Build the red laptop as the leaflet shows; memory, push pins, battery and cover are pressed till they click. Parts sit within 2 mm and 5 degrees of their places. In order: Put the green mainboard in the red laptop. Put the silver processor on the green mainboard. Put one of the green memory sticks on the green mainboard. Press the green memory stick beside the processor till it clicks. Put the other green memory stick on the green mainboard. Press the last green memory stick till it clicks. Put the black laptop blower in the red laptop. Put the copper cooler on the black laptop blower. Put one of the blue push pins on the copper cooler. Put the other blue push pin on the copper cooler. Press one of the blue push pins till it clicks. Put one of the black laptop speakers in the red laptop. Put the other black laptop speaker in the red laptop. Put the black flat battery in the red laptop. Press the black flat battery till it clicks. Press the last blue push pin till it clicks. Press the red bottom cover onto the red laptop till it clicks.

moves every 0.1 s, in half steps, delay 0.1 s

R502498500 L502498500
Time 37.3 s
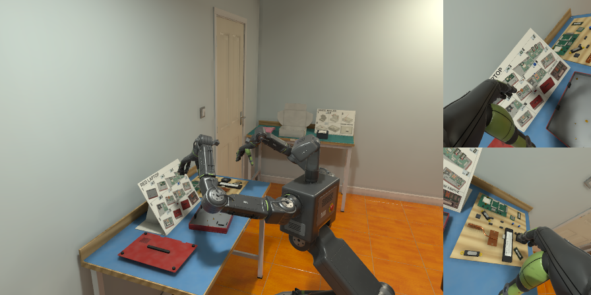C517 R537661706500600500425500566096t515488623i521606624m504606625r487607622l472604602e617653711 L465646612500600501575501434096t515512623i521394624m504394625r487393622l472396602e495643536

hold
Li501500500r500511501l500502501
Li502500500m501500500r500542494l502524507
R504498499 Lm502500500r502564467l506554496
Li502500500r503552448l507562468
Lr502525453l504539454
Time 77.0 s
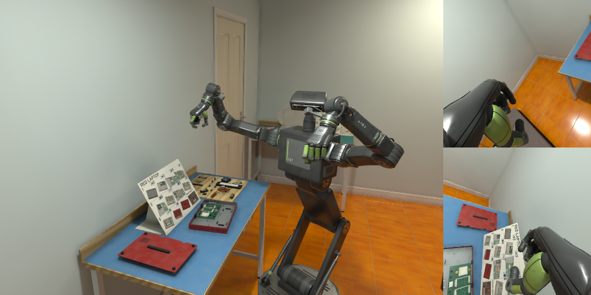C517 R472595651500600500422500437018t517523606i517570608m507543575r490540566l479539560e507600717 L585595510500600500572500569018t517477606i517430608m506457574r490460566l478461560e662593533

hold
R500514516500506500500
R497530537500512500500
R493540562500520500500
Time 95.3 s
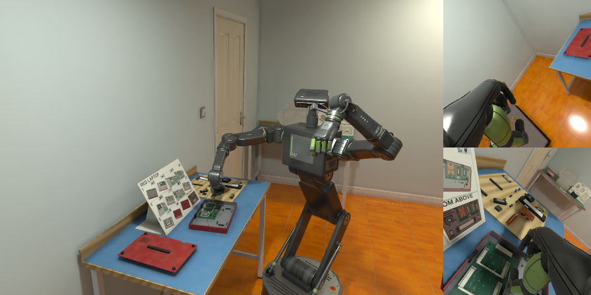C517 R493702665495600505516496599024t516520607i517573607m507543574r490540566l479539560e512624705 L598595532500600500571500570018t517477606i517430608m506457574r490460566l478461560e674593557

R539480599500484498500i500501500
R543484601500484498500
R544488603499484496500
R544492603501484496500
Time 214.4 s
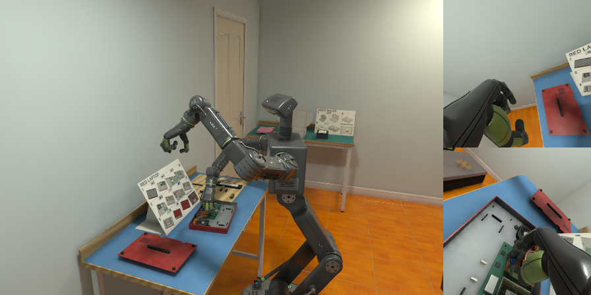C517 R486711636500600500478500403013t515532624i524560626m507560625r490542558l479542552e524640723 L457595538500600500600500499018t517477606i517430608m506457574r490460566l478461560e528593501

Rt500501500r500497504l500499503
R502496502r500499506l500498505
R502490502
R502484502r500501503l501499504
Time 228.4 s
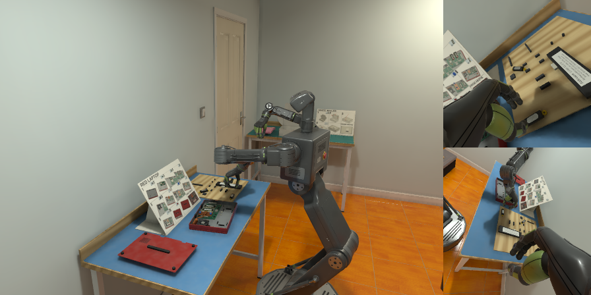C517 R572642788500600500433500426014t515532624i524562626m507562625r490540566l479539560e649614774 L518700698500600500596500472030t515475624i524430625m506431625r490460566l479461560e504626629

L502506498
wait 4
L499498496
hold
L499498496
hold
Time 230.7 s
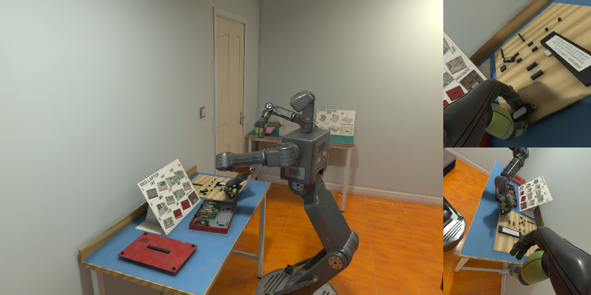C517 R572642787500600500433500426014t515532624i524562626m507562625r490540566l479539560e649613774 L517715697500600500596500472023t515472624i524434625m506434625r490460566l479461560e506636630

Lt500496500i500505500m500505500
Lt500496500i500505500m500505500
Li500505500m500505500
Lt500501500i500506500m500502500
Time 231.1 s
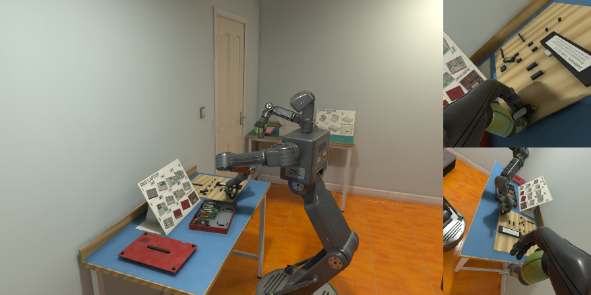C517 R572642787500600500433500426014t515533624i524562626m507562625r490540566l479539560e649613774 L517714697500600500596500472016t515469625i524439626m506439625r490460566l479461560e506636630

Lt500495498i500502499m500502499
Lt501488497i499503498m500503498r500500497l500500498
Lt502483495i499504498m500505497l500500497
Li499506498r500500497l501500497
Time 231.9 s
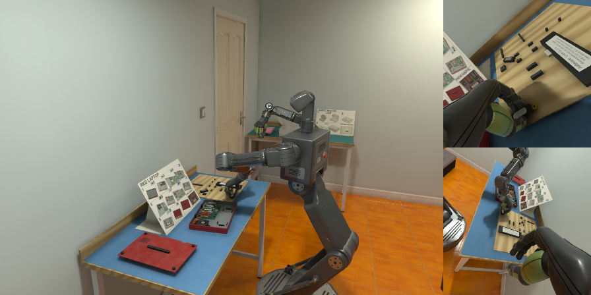C517 R572642787500600500433500426014t515532624i524562626m507562625r490540566l479539560e649613774 L517715697500600500596500472013t515467624i524439626m506439625r490460560l479461555e506636630

hold
L500490498r500499497l500499498
L500480498
L500468498
L501462496r499499499l500499499
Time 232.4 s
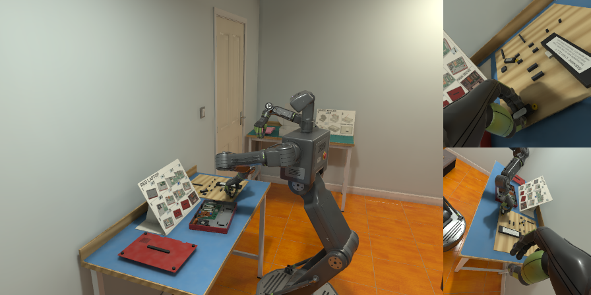C517 R572642788500600500433500426014t515532624i524562626m507562625r490540566l479539560e649613774 L517712697500600500596500472013t515467624i524439626m506439625r491459557l479460552e505634630

L501448492500504500500
L498434484500506498500e487454478
L494420473500512498500r500499499l500499499e484442464
L492412461500518498500e483438444
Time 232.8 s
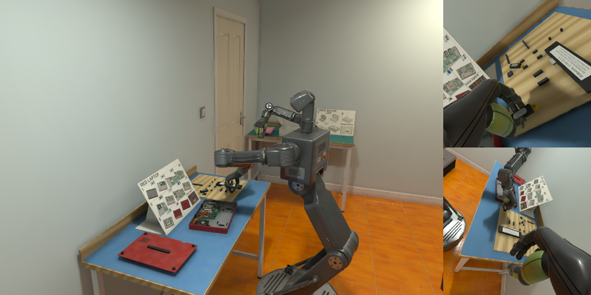C517 R572642788500600500433500426014t515532624i524562626m507562625r490540566l478539560e649613774 L517702696500600500595500470013t515467624i524439626m506439625r490458557l478459552e503628627

Re496498501 L490412447497524496500e484438418
L486416435497530496500e491442402
L485428427497534496500e499452385
L484438421497534496500e507464374
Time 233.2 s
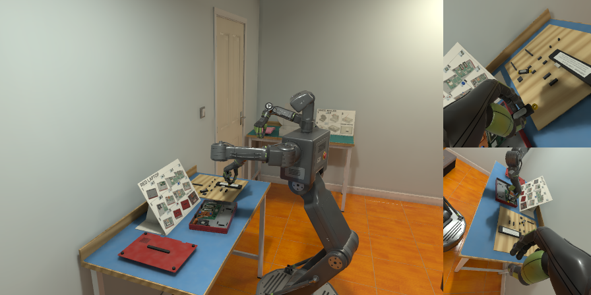C517 R572642787500600500433500426014t515532624i524562626m507562625r490540566l478539560e649614774 L515682684502600499587498451013t515467624i524439626m506439625r490458556l478458551e500613604

L484450420497536494500e519476370
L484460420495536495500e530486374
L484472420495536497500e539500383
L486476419495536497500e547504384
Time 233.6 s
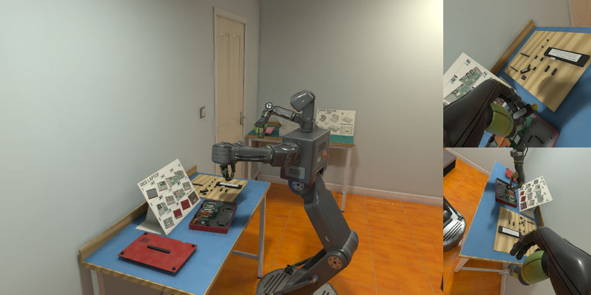C517 R572642787500600500433500426014t515532624i524562626m507562625r490540566l478539560e649613774 L511672667505600496571494430013t515467624i524439626m506439625r490458556l478458551e506610576

L486482419495536497500
L486492419495536497500
L486496421495538497500
L486502421495538497500
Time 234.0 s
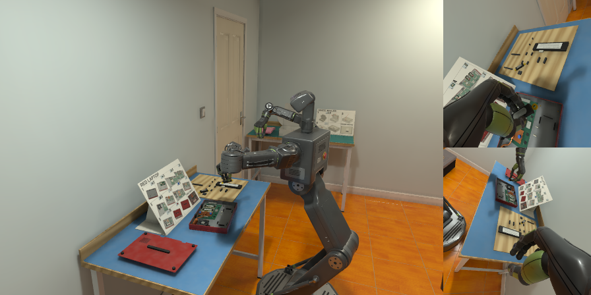C517 R572642787500600500433500426014t515532624i524562626m507562625r490540566l479539560e649613774 L509669652505600493553491416013t515467624i524439626m506439625r490458556l478458551e515612559

L486508419496538499500
L486514419496538499500
L486522421494538499500
L486530421494538499500
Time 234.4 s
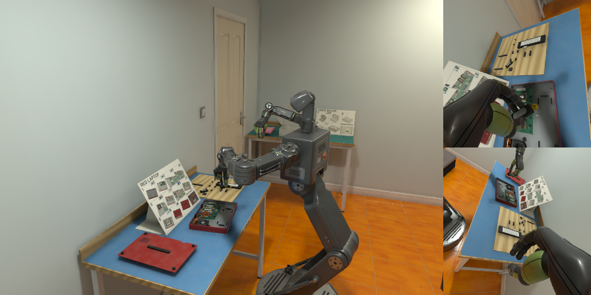C517 R572642787500600500433500426014t515532624i524562626m507562625r490540566l478539560e649613774 L505671635504599489529488405013t515467624i524439626m506439625r490458556l478458551e528618545

L486540421494536499500
L486550423494536499500
L489562427496536501500
L490572433496534501500
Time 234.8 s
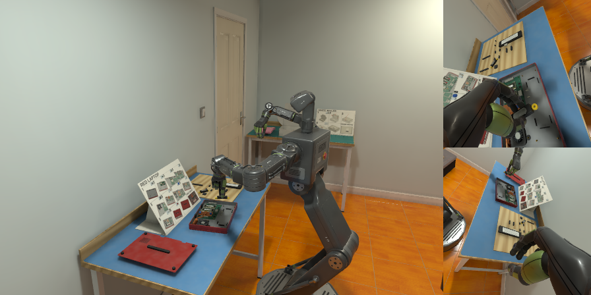C517 R572642787500600500433500426014t515532624i524562626m507562625r490540566l478539560e649613774 L502682617500599484500484401013t515467624i524439626m506439625r490458556l478458551e538622538

L492576445496528501500e506506499
L494574458496520501500e496506503
L496562472498514502500
L499546482500510502500
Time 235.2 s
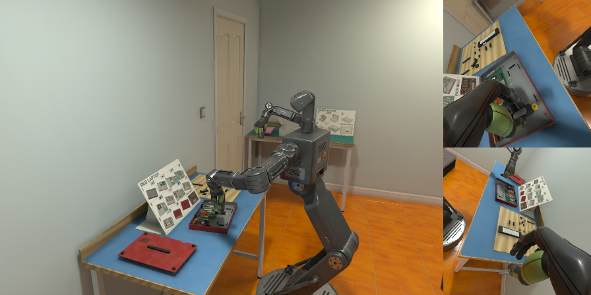C517 R572642787500600500433500426014t515532624i524562626m507562625r490540566l478539560e649613774 L500698606497598481482481403013t515467624i524439626m506439625r490458556l478458551e538623538

L501524492
Li498508497m500506498r500499500
hold
hold
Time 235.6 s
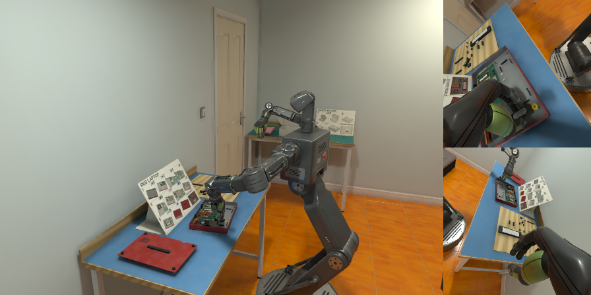C517 R572642787500600500433500426014t515532624i524562626m507562625r490540566l478539560e649613774 L499703604496598482479481404013t515467624i524439625m506439625r490457556l478458551e537623538

hold
hold
L502498502
hold
hold
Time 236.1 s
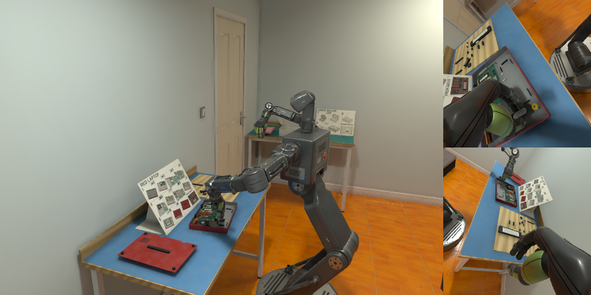C517 R572642787500600500433500426014t515533624i524562626m507562625r490540566l478539560e649613774 L499703605496598482479481404013t515468624i523439625m506439625r490457556l478458551e537622538

hold
L502510500
L502522500
L500530502
L500530502502498502500
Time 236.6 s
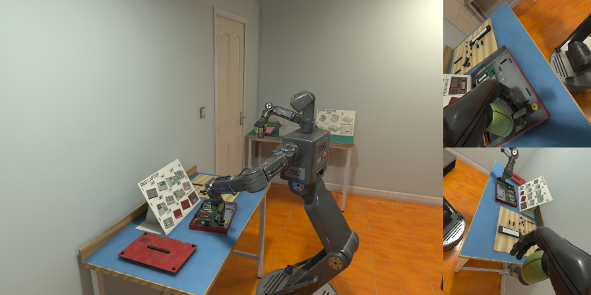C517 R572642787500600500433500426014t515532624i524562626m507562625r490540566l478539560e649613774 L499706605496598482479481404013t515468624i523439625m506439625r490457556l478458551e535622540

L500528502
L502524500502498502500
L502514500
hold
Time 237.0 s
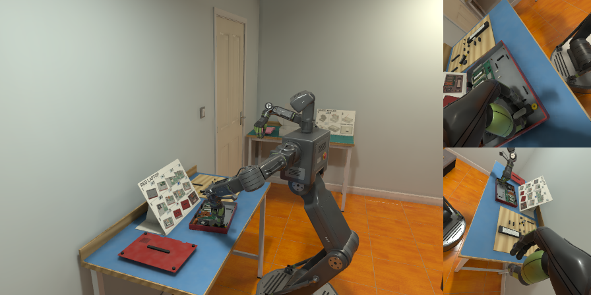C517 R572642787500600500433500426014t515533624i524562626m507562625r490540566l479539560e649613774 L499712605495598483481482403013t515468624i523439625m506439625r490457556l478458551e533622541

hold
hold
hold
L502498498500498500500
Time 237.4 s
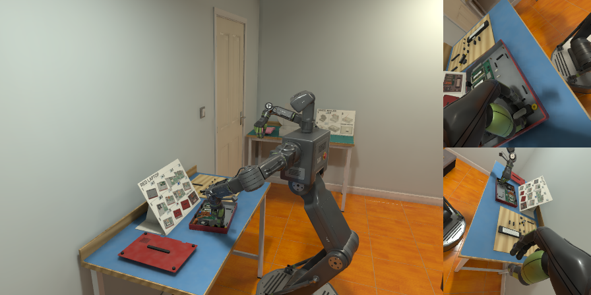C517 R572642787500600500433500426014t515532624i524562626m507562625r490540566l479539560e649613774 L499712605495598483481483403013t515468624i523440625m506439625r490457556l478458551e533622541

hold
L500498500500498500500
L500500500
L500502500
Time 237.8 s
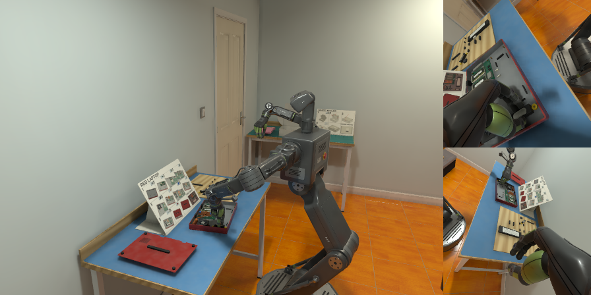C517 R572642787500600500433500426014t515532624i524562626m507562625r490540566l479539560e649613774 L499712605496598483482482403013t515468624i523440625m506439625r490457556l478458551e533622541

hold
L502502500
L502504500
L502504500
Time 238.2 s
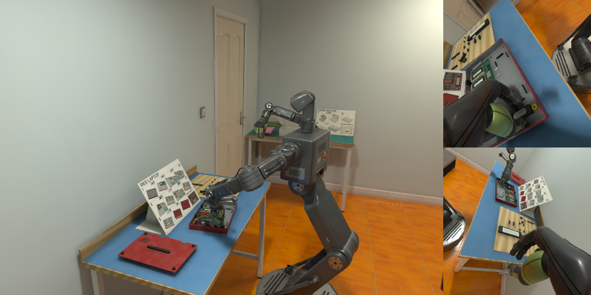C517 R572642787500600500433500426014t515532624i524562626m507562625r490540566l479539560e649613774 L499713605496598483482482403013t515468624i523440625m506439625r490457556l478458551e532622541

hold
hold
Lt501493498i500504499m500503499
Lt500499500i500499500m500500501
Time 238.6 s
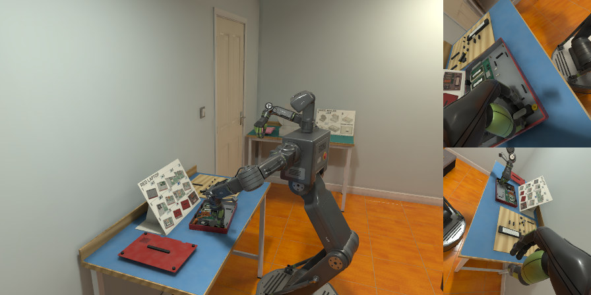C517 R572642787500600500433500426014t515532624i524562626m507562625r490540566l479539560e649613774 L499714605496598483482482403013t515468624i523440625m506439625r490457556l478458551e532622541

Lt500502500i500498500m500498500
Lt500503500i500497500m500497500
hold
Li500498500
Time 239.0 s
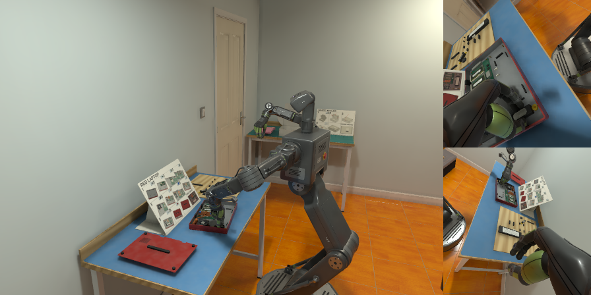C517 R572642787500600500433500426014t515532624i524562626m507562625r490540566l479539560e649613774 L499714605496598483482482403019t515471624i524437625m506438625r490457556l478458551e532622541

Lm500497500
hold
L502494500
L502488502m500497501
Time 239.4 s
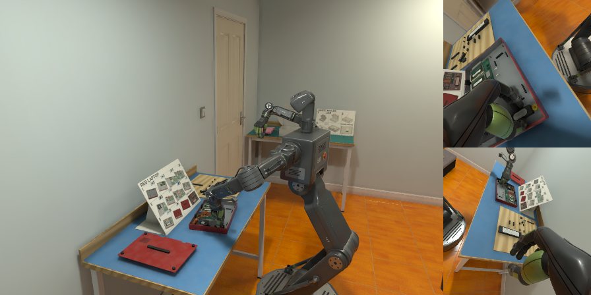C517 R572642787500600500433500426014t515532624i524562626m507562625r490540566l479539560e649613774 L499714605496598483482482403020t515472624i523436625m506437624r490457556l478458551e532622541

L503482504t500499500r500501501l500500501
L502478502i500499500r500502503l500502504
L502472502t501500500r500503505l500501503
L502468502i500499500r500502506l501502505
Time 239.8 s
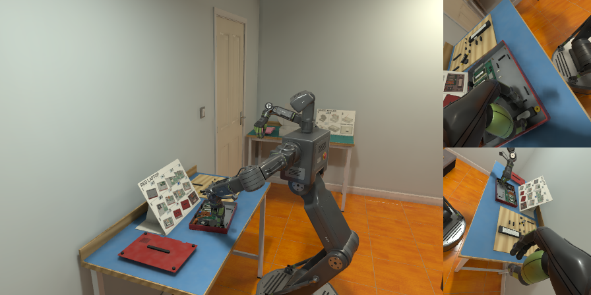C517 R572642787500600500433500426014t515533624i524562626m507562625r490540566l478539560e649613774 L499710606495598483482483403021t515471624i523436625m506434625r490458558l478459553e534622541

L502466502t500501500r500500504l500500503
L502468498r500500504l500500503
L500474498r500500502l500500502
L502486500r500500502
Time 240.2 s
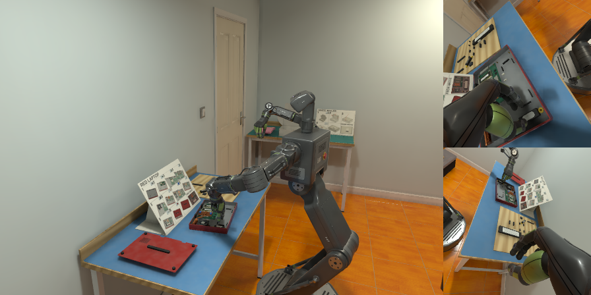C517 R572642787500600500433500426014t515533624i524562626m507562625r490540566l478539560e649613774 L499703606495598483482483403022t515472624i523435625m506434625r490460564l478460557e537622538

Lr500500502
Ll501500501
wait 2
Ll500501501
L502500498
hold
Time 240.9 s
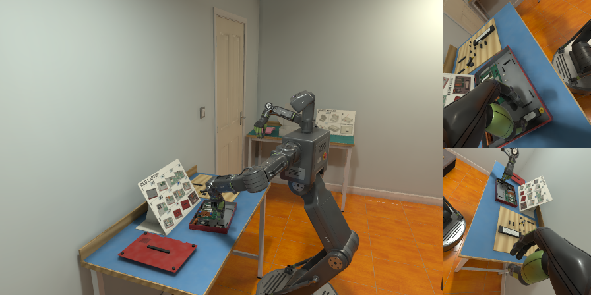C517 R572642787500600500433500426014t515532624i524562626m507562625r490540566l479539560e649613774 L499703606496598483482483403022t515472624i523435625m506434625r490460566l479461559e537622538

hold
hold
L496486517500496500500t500504500i500496500m500496500
L490474540502492500500
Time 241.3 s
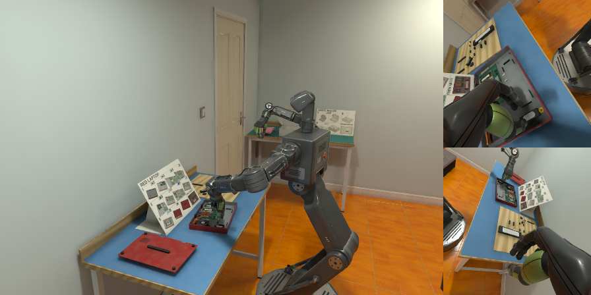C517 R572642787500600500433500426014t515532624i524562626m507562625r490540566l478539560e649613774 L499703606496598483482482403022t515472624i523435625m506434625r490460566l479461560e537622538

L485468563504490501500m500497500
L481470578504486501500
L479474590504484499500i500499500
L478478596504484499500
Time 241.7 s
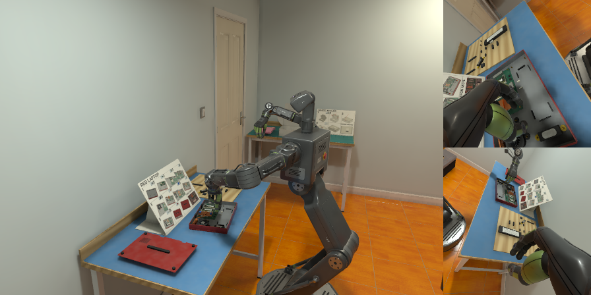C517 R572642787500600500433500426014t515532624i524562626m507562625r490540566l479539560e649613774 L495696623498599485493485401030t515476624i523431625m506431625r490460566l479461560e526620546

L476482597504484499500
L476486597504482501500
L476488599506482501500
L478492598506482501500
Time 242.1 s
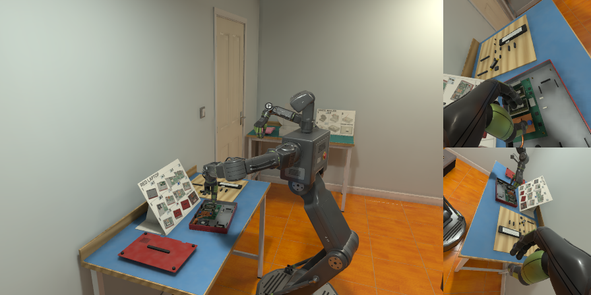C517 R572642787500600500433500426014t515533624i524562626m507562625r490540566l478539560e649613774 L490694642499599487503487401030t515476624i523431625m506431625r490460566l479461560e517618557

L476494599506484501500
L476496599506484501500
L476496599504482501500e462494587
L478498596504482501500e467492592
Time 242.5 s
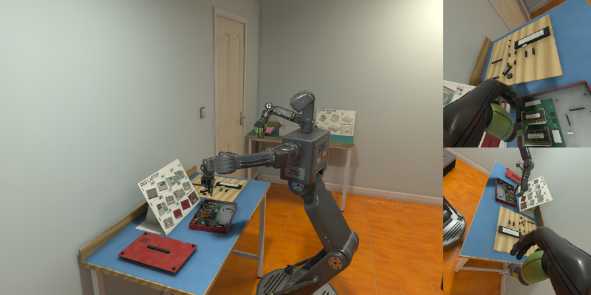C517 R572642787500600500433500426014t515532624i524562626m507562625r490540566l479539560e649613774 L485693663501600491516491402030t515476624i523431625m506431625r490460566l479461560e506618573

L476500597506484501500e474494593
L476504597507484503500e479506592
L476506597505482503500e486510593
L478508596504482501500e492512594
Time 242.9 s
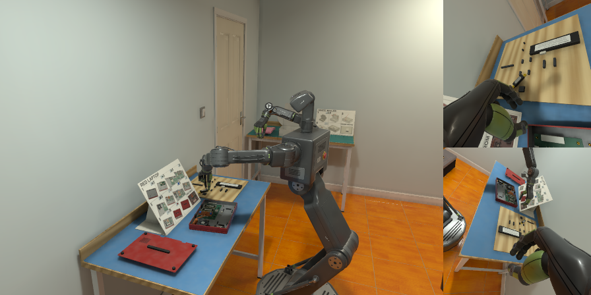C517 R572642787500600500433500426014t515532624i524562626m507562625r490540566l479539560e649613774 L478694687501600495529495405030t515476624i523431625m506431625r490460566l479461560e500617598

L478512594506482501500e496516598
L478516592507484503500
L479522586505484503500
L481524576505486503500
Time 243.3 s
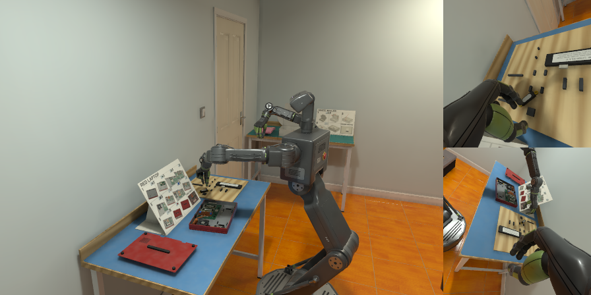C517 R572642788500600500433500426014t515532624i524562626m507562625r490540566l479539560e649614774 L473698708501600498541498409030t515476624i523431625m506431625r490460566l479461560e501622618

L486524557504488501500
L490522538502492502500
L494512517
hold
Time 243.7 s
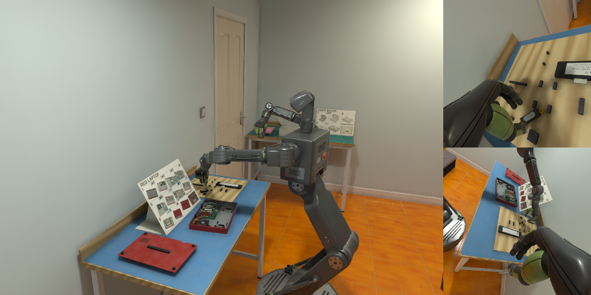C517 R572642788500600500433500426014t515532624i524562626m507562625r490540566l479539560e649614774 L471702718501600499546499411030t515476624i523431625m506431625r490460566l479461560e503626628

hold
hold
hold
hold
L499498496
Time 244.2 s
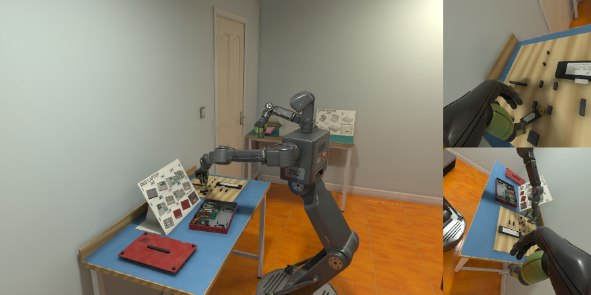C517 R572642788500600500433500426014t515532624i524562626m507562625r490540566l479539560e649614774 L471702718500600500546500411030t515476624i523431625m506431625r490460566l479461560e504627629

hold
hold
hold
L501520496
L499540496
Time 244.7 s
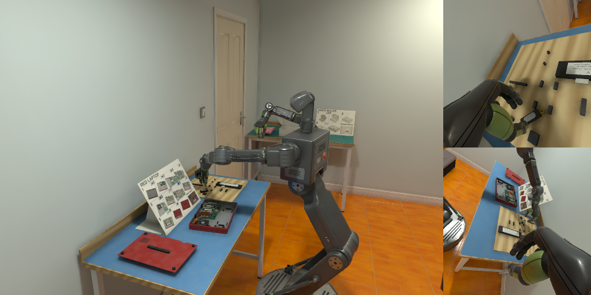C517 R572642787500600500433500426014t515533624i524562626m507562625r490540566l478539560e649614774 L471704718500600500546500411030t515476624i523431625m506431625r490460566l479461560e504628629

L499544496
L499536496e508524515
L501530496e508518513
L502524498e508518513
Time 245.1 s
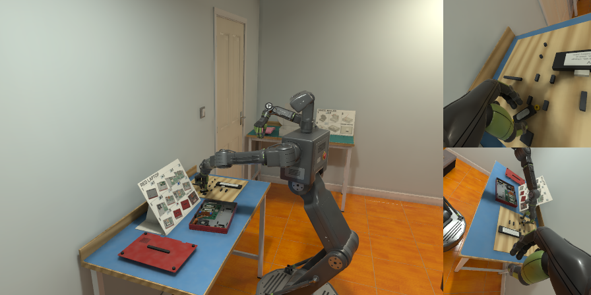C517 R572642787500600500433500426014t515532624i524562626m507562625r490540566l479539560e649613774 L470713717500600500546500411030t515476624i523431625m506431625r490460566l479461560e505633631

L501516496
hold
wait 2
Lt500496500i500504500m500505500
hold
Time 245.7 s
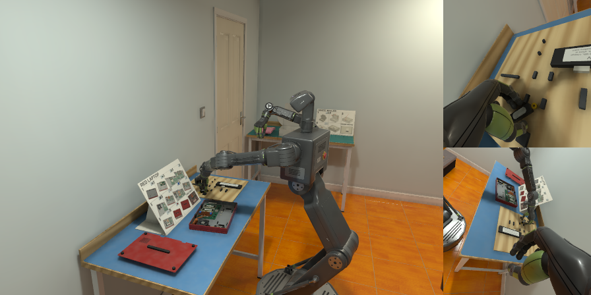C517 R572642788500600500433500426014t515532624i524562626m507562625r490540566l478539560e649613774 L470715717500600500546500411030t515475624i523431625m506431625r490460566l479461560e506634632

Lt500496500i500504500m500505500
Lt500496500i500504500m500505500
Li500504500m500505500
Lt499497500i500504500m500505500
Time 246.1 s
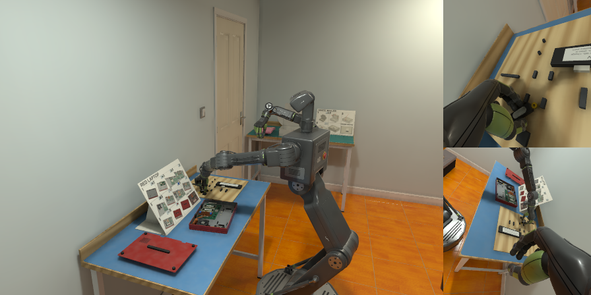C517 R572642787500600500433500426014t515533624i524562626m507562625r490540566l478539560e649613774 L470715717500600500546500411019t516470624i523436625m506437625r490460566l479461560e506634632

Lt499497500i500504500m500505500
Lt500501500i500505500m500500499
Lt500499500i500501500m500502499
Lt501493498i500501499m500504498r500500499l500500499
